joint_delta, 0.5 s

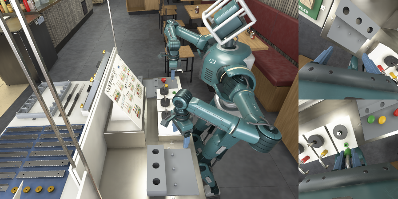R joints 110 36 -92 128 108 -88 98, 310 -93 254, 2 -1 -100, -11 -99 0, 20. L joints 112 91 -96 121 -82 104 -129, 323 411 250, 0 1 -100, 35 -94 -1, 90. Torso joints 425. Base. Camera 418 992 913, 4 -79 -61, -100 0 -6

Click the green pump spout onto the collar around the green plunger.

R436464447519411552549480 L500501500500500500500500
